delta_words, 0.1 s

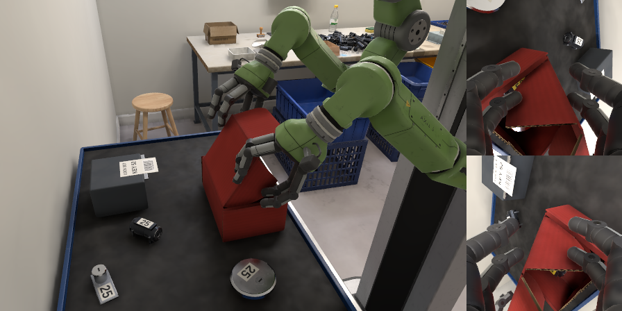R -9 363 715, -55 76 -35, 56 65 52, 50, tips 19 -33 147, 18 33 147, -18 34 146, -18 -32 147. L 44 384 514, -66 75 0, -74 -65 14, 50, tips 18 33 147, 18 -33 147, -18 -33 147, -18 34 147. Base. Camera 518, 1 53 85, 100 -2 0

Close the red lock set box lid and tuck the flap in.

R right 5 up 40 away 16 cw 4 tipright 2 open 1i500500500m500500500r500499500 L down 1 tipaway 0 open 1t500500500i500500500m500500500r500497499 B500500500
